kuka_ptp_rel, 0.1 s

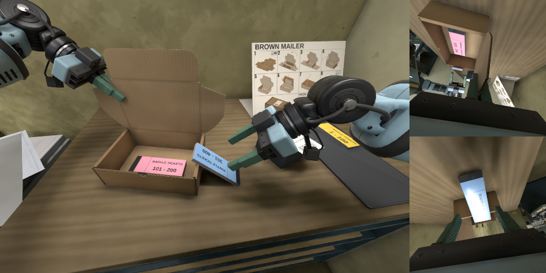R joints 123 50 -75 117 -72 58 -16, 482 -76 101, 10 72 -69, -99 14 1, 76. L joints 139 41 -87 62 -43 91 -69, 612 217 185, -9 -70 -71, 99 -14 1, 3. Torso joints 283. Base. Head -1 40. Camera 236 -2 353, 77 -1 -64, -2 -100 0

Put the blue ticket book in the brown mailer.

R: PTP_REL {A1 -1.03, A2 -1.08, A3 -0.81, A4 -0.03, A5 -1.87, A6 -1.20, A7 0.63}
L: PTP_REL {A1 -0.01, A2 -0.05, A3 -0.01, A4 -0.08, A5 0.00, A6 0.02, A7 -0.03}
L: GRIP(0.0)
